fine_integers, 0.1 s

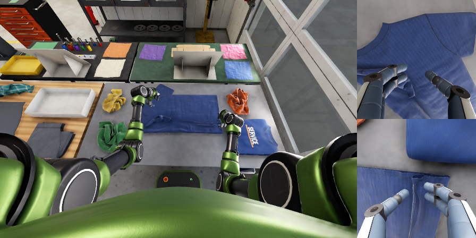R 528 -316 863, 15 0 -99, -98 -14 -15, 31, tips 0 -24 145, 12 23 147, -12 24 147. L 667 183 928, 15 0 -99, 74 -66 11, 36, tips 0 26 145, 12 -27 146, -12 -26 147. Base. Head 0 62. Camera 98 0 1723, 47 0 -88, 0 -100 0
52779,-31612,86323,-22929,19909,-1819,3086,0,-2427,14535,1151,2341,14667,-1151,2397,14676,66695,18319,92828,27985,12597,2067,3602,0,2633,14508,1152,-2740,14641,-1152,-2619,14669,0,0,0,-5,10825

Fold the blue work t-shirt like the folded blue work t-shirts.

55112,-30757,90121,-23350,19756,-1429,3111,0,-2449,14530,1152,2419,14694,-1152,2377,14662,69989,19290,95005,26992,14676,1628,2563,0,1700,14271,1151,-1936,14447,-1152,-1820,14474,-2,-10,0,22,10828
